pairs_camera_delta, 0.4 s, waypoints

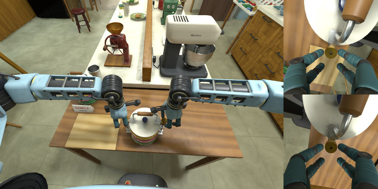R 123 116 562, 0 61 79, -21 -78 59, 30, tips 19 -23 131, 19 23 131, -19 23 131, -19 -23 131. L -94 114 563, 0 60 80, 21 78 -59, 30, tips 19 23 131, 19 -23 131, -19 -22 131, -19 22 131. Base. Head 4 53. Camera 683, 0 -60 -80

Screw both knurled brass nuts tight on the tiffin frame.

R: position x=-6 y=-9 z=+6 rotation rx=-0.1 ry=-24.9 rz=-32.7 grip=-14 thumb thumb_x=+0 thumb_y=+8 thumb_z=-2 index index_x=+0 index_y=-12 index_z=-4 middle middle_x=+0 middle_y=-12 middle_z=-4 ring ring_x=+0 ring_y=+12 ring_z=-4 | L: position x=+7 y=+8 z=-7 rotation rx=-0.1 ry=-24.9 rz=-32.7 grip=-14 thumb thumb_x=+0 thumb_y=-9 thumb_z=-1 index index_x=+0 index_y=+12 index_z=-4 middle middle_x=+0 middle_y=+12 middle_z=-3 ring ring_x=+0 ring_y=-11 ring_z=-3 | base forward=+0 left=+1 turn_left=+0.1 | head pan=-0.1 tilt=-0.1
